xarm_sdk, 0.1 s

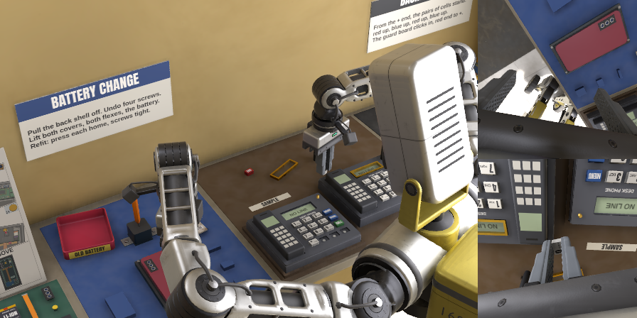R 410 -204 89, 1 -1 -100, 8 100 0, 13. L 410 280 186, 0 0 -100, 45 -89 0, 110. Base. Camera -405 1052 1235, 52 -61 -60, -77 -64 -1
right.set_servo_cartesian([410.4, -203.7, 88.8, -179.7, 0.3, 175.1])
right.set_gripper_position(98)
left.set_servo_cartesian([409.8, 280.2, 186.3, 179.9, 0.0, 26.7])
left.set_gripper_position(850)
base.move(0.0, 0.0, 0.0)

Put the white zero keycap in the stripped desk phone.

right.set_servo_cartesian([375.7, -157.8, 92.9, -180.0, -0.1, 194.6])
right.set_gripper_position(0)
left.set_servo_cartesian([409.8, 280.1, 186.1, 179.8, -0.1, 26.7])
base.move(-0.1, 0.0, 0.0)
